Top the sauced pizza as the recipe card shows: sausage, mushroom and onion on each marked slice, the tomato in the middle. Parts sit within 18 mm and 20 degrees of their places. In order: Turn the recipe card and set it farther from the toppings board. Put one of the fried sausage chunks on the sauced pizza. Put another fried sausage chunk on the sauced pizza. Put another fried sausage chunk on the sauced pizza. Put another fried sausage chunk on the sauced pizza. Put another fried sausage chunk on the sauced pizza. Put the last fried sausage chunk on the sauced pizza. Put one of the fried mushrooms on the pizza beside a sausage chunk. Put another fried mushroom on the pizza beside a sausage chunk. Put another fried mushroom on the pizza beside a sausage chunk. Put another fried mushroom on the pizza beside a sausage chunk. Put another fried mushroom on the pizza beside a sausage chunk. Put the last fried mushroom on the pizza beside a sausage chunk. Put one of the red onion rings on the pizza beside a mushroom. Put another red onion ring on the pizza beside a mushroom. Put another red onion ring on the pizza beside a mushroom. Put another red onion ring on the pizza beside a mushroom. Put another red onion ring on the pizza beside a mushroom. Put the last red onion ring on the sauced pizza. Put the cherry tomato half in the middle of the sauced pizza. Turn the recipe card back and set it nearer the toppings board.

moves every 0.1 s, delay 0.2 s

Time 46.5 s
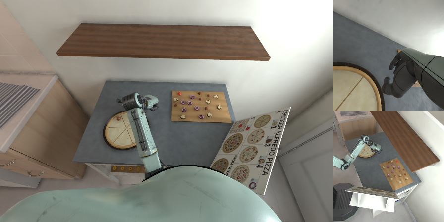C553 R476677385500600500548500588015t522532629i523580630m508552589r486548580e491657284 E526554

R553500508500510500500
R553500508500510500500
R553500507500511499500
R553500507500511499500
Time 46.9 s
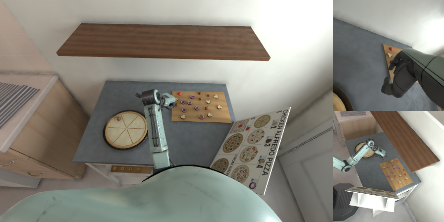C553 R499677389499600500562501579015t522532629i523580630m508552589r486548580e497657286 E526554

R553500508500511499500
R553500508500510499500
R553499507501510499500
R553500507501511499500
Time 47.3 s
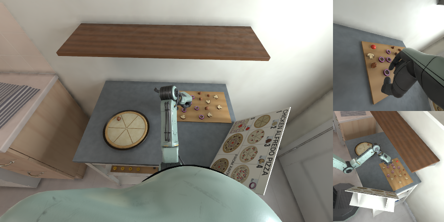C553 R523677392499600499574501567015t522532629i523580630m508552589r486548580e504655290 E526554

R552500508500511499500
R550500507500510499500
R547501507500509499500
R539503506500508499500
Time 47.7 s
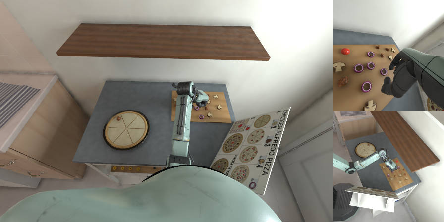C553 R546677395499600499584501555015t522532629i523580630m508552589r486548580e511652296 E526554

R530504504501506499500
R520505503501504499500
R511506501
R504504500500501499500
